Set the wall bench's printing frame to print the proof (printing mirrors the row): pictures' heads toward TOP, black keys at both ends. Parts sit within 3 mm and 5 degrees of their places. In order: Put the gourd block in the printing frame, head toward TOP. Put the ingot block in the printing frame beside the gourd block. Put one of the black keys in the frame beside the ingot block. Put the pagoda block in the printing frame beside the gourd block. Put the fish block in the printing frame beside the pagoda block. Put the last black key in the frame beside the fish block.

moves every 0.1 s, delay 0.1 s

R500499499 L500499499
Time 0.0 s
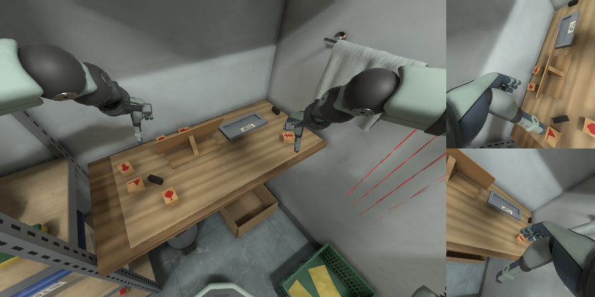C546 R550593347501600500497500600081t513490603i518589604m503590605r489590602e591526270 L442580347500600501503501400081t513510603i518411604m503411605r489410602e410518262 E498547

R502498498500503500500 L503500497500498500500
R504496498499508500500 L509501495500495500500
R510492497497516500500 L520503492500491500500
R516487496495525501500 L533505489500485500500
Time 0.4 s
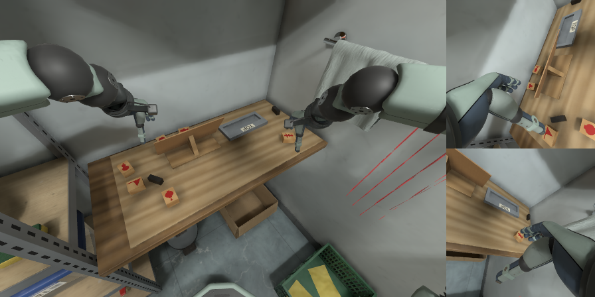C546 R553591346500600498510502599081t513490603i518589604m503590605r489590602e589524270 L447581345500600501511501401081t513510603i518411604m503411605r489410602e414516263 E498547

R521484495493533502500 L543507486500480500500
R524481494492539503500 L551508483500476500500
R526480493493541504500e470487504 L551509483499476500500
R526480493494541505500e465485501 L545508485500478500500
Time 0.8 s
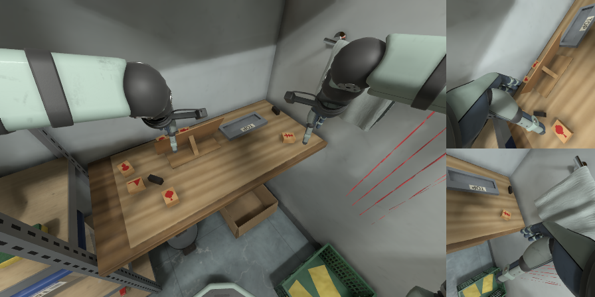C546 R562584344491599489561514578081t513490603i518589604m503590605r489590602e578518271 L467585338500600500543500410081t513510603i518411604m503411605r489410602e437512268 E498547

R523481493495539506500e463486500 L534505488500483500500
R520482494496535505500e465490502 L521503491500489500500
R515485495498527504500e472494503 L509502495500495499500
R509490496499518503500e483498504 L502500498500498499500
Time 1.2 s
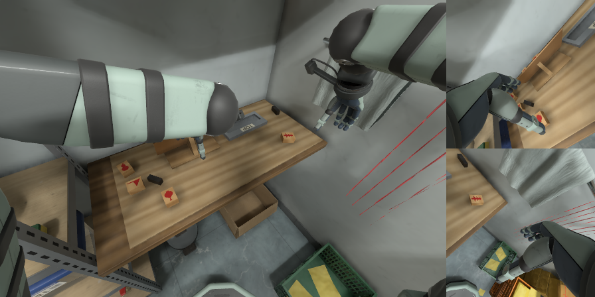C546 R571576342477597492590524535081t513490603i518589604m503590605r489590602e563513271 L478587335500600500558500419081t513510603i518411604m503411605r489410602e451513269 E498547

R504495497499509501500
hold
R500500498500500500500
hold
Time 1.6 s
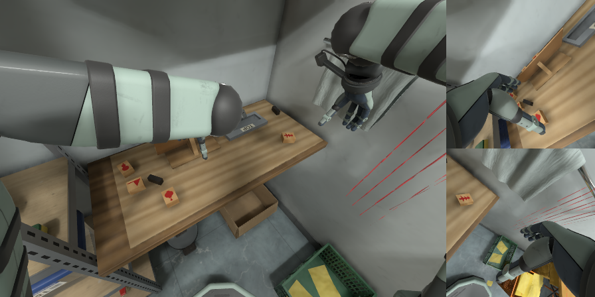C546 R573575341476597493593526527081t513490603i518589604m503590605r489590602e562513271 L479587335500600500559500419081t513510603i518411604m503411605r489410602e451513269 E498547

hold
R499499499
L498500498
L497499498
L498499498
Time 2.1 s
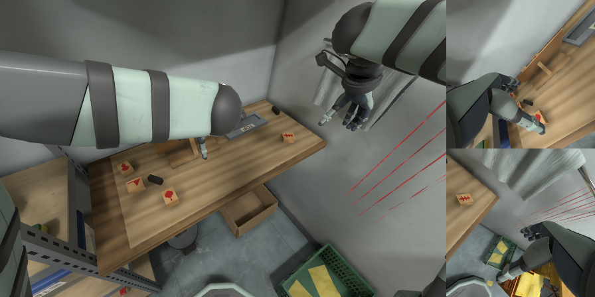C546 R573575341475597493593526528081t513490603i518589604m503590605r489590602e562513271 L478587335500600500559500419081t513510603i518411604m503411605r489410602e451513269 E498547

hold
hold
hold
B501500503
B505499512
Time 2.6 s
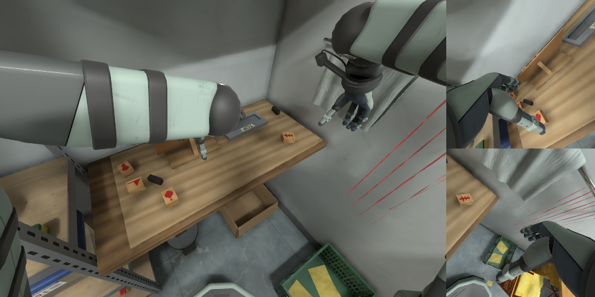C546 R573575341476597493593526528081t513490603i518589604m503590605r489590602e562513271 L478587335500600500559500419081t513510603i518411604m503411605r489410602e451513269 E498547

B510498523
B515497534
B519496545
B523496554
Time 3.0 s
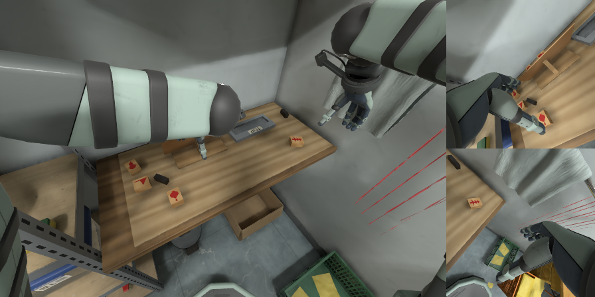C546 R573575342475597493593526528081t513490603i518589604m503590605r489590602e561513275 L478587335500600500559500419081t513510603i518411604m503411605r489410602e450513271 E498547

B526496562
B529496568
B531495572
B532495575
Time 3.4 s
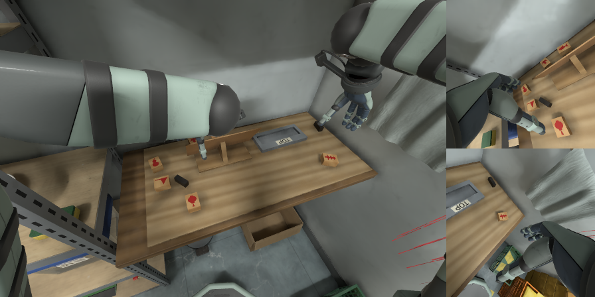C546 R573575342475597493593526528081t513490603i518589604m503590605r489590602e561513272 L478587335500600500559500419081t513510603i518411604m503411605r489410602e450513270 E498547

B533495577
B532495576
B531495573
B529496569
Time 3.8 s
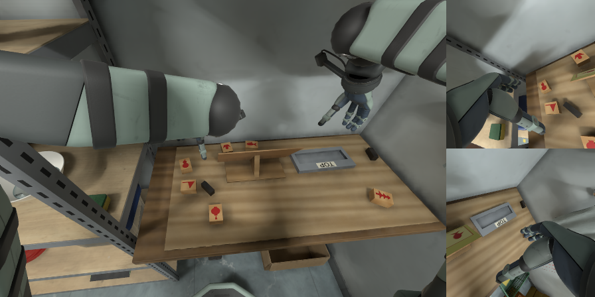C546 R573575341475597493593526528081t513490603i518589604m503590605r489590602e561513271 L478587334500600500559500419081t513510603i518411604m503411605r489410602e450513269 E498547

B527496564
B524496556
B520497547
B516497537
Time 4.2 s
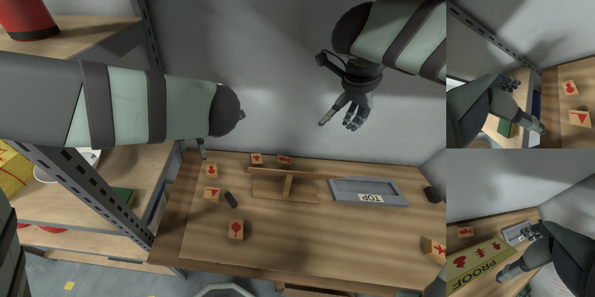C546 R573575341476597493593525528081t513490603i518589604m503590605r489590602e562513271 L478587334500600500559500419081t513510603i518411604m503411605r489410602e451513269 E498547

B511498526
B506499515
hold
hold
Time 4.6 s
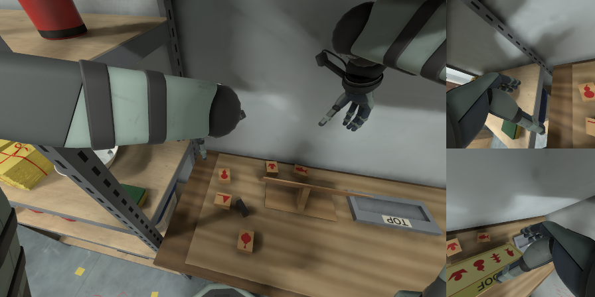C546 R573575341476597493593526528081t513490603i518589604m503590605r489590602e562513270 L478587334500600500559500419081t513510603i518411604m503411605r489410602e451513268 E498547

hold
hold
hold
hold
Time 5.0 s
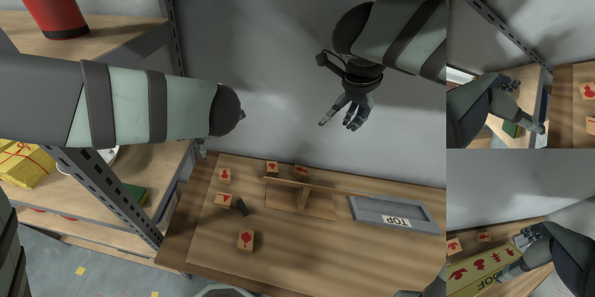C546 R573575342475597493593526528081t513490603i518589604m503590605r489590602e562513272 L478587335500600500559500419081t513510603i518411604m503411605r489410602e451513270 E498547

hold
hold
hold
E487500
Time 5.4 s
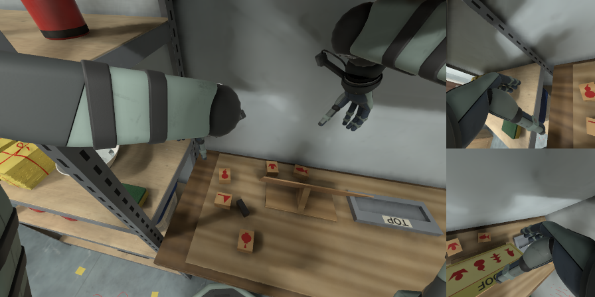C546 R573575341476597493593525528081t513490603i518589604m503590605r489590602e562513271 L478587334500600500559500419081t513510603i518411604m503411605r489410602e451513269 E498547

E462501
E429503
E397504
E375505
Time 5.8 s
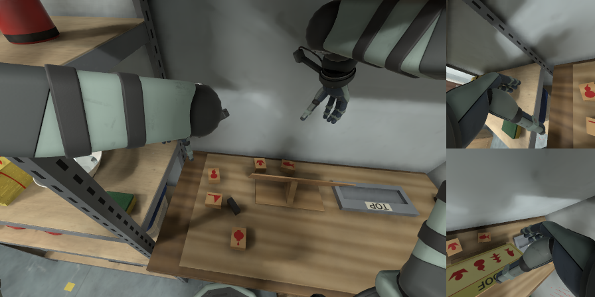C547 R557575351477597490588526540081t513490603i518589604m503590605r489590602e556513280 L464587331500600500569500428081t513510603i518411604m503411605r489410602e446513263 E490547

E365505
E369505
E387504
E417503
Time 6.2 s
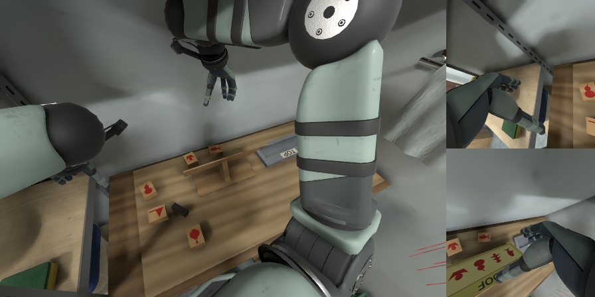C548 R484575365486597479553526581081t513490603i518589604m503590605r489590602e521513304 L416586299500600500597500475081t513510603i518411604m503411605r489410602e437512231 E458548

hold
hold
hold
hold
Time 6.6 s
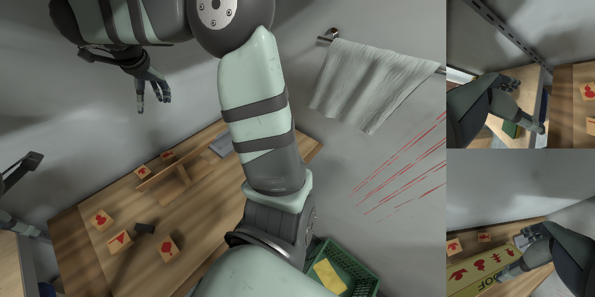C548 R447575356492597476529526592081t513490603i518589604m503590605r489590602e499512308 L400586273500600500600500504081t513510603i518411604m503411605r489410602e439512214 E442549

hold
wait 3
Rr500497501
Ri501500500m501500500r500480500
Ri502500500r501451484
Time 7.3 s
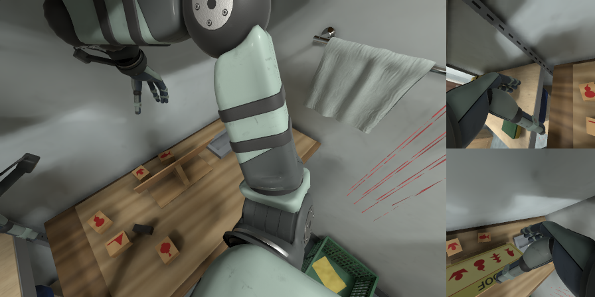C548 R447575356492597476528526592081t513490603i518589604m504590605r489584603e499512308 L400586273500600500600500504081t513510603i518411604m503411605r489410602e439512214 E441549

Rm502500500r502450462
Rr502468457
Rr501491473
Rr501498490
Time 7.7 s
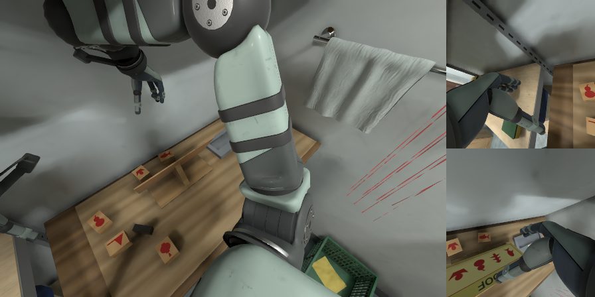C548 R447575356492597476528526592081t513490603i520589604m505590605r491534561e499512308 L400586273500600500600500504081t513510603i518411604m503411605r489410602e439512214 E441549

Rr500500495
R500500498500499500500t500502501i500495501m500498500r500500495 L501501498500501500500
R497503495501495500500t500506501i500491501m500494500 L504505496500505500500
R494507491501489501500t500509501i500489501m500491500r500500499 L509510494500511500500
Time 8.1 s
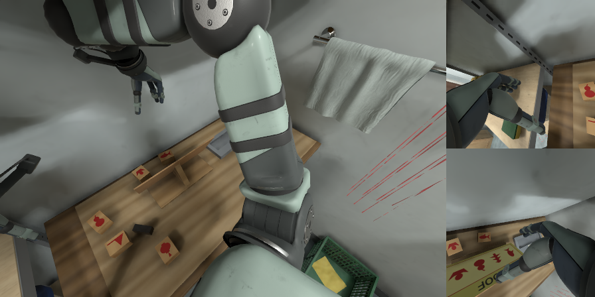C548 R446575355493597476525525593081t513492604i520584605m505587605r491534556e499512308 L400587273500600500600500501081t513510603i518411604m503411605r489410602e438512213 E441549

R491510486502483501500i500495500m500489500 L516519490500519500500
R487514481503477501500t500505500i500496500m500495500 L521526486501526500500
R482519476503470502500t500505500m500495500 L522528485501529500500
R479523474503465503500t500507501i500497500r500500499 L520526486500526500500
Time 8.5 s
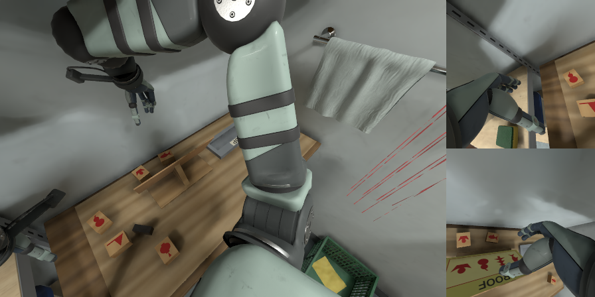C548 R441581350499597477498523597066t513499604i520577605m505578605r492534556e503512310 L407596269500600500596500471081t513510603i518411604m503411605r489410602e434511206 E441549

R479525474503463504500t500501500i501500500m500499500r500501500 L515519491500519500500
R479525474502462504500t500504500i500499500m500498500r500501500 L509511495500511499500
R479525473501462504500t500514499i500493500m500493499r500500499 L505505497500505499500
R479525473501462505500t499500500i500499500m500499500r500499500
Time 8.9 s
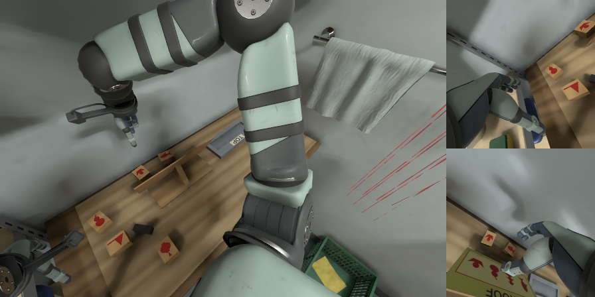C548 R431592339506598482444518581059t513504605i520575605m505576605r491534555e507514315 L412603266500600500585500448081t513510603i518411604m503411605r489410602e429513200 E441549

R479524472500462505500t500496500i500502500 L500499499
R479524473499462504500i500504500r500500501
R479525473499461504500
R479525473498462505500m500501500
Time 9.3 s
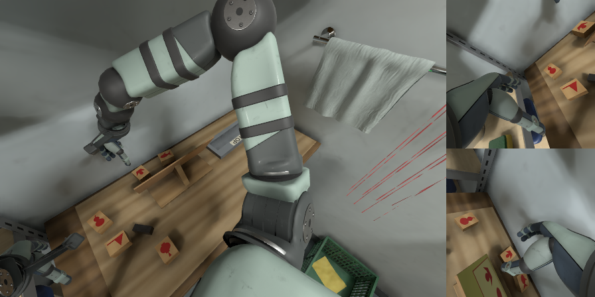C548 R420605325509599486405513529059t513504605i520576606m505575605r492534556e503522325 L413603266500600500585500448081t513510603i518411604m503411605r489410602e428513199 E441549

R479525473497462505500
R479525473497461504500
R478525473497461503500
R478525473497462503500
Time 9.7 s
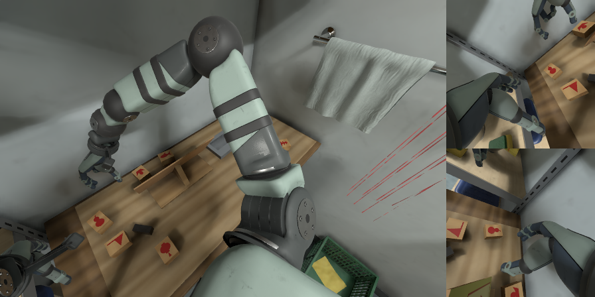C548 R412615315511599487403508478060t513503605i520576606m505576605r492534556e495529329 L413603265500600500585500448081t513510603i518411604m503411605r489410602e429513199 E441549

R479525473496462502500
R481523474496464502500
R484519478497469501500
R488515482498476501500
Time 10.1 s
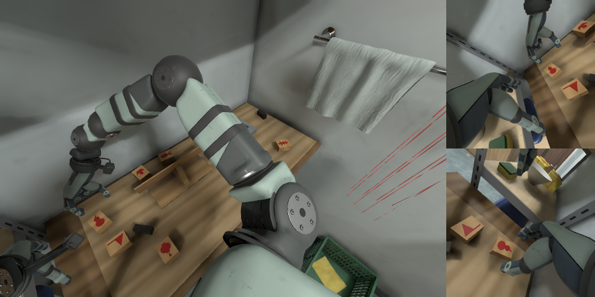C548 R402626303515598489433502426060t513503605i520576606m505576605r492534556e474546325 L413604265500600500585500448081t513510603i518411604m503411605r489410602e429513199 E441549

R492511487498483501500
R495506492498490500500
R498502496499495500500
hold
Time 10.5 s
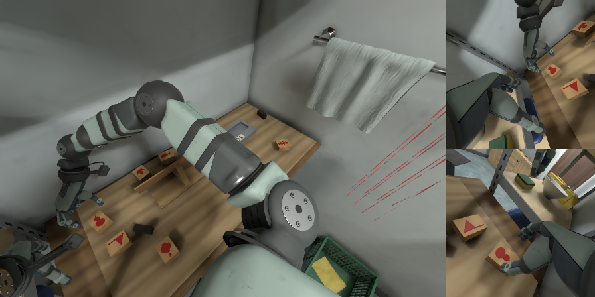C548 R399630300517598489448500415060t513503605i520576606m505576605r492534556e468552323 L413603265500600500585500448081t513510603i518411604m503411605r489410602e429513199 E441549

hold
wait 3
R502499499 L501500500
hold
hold
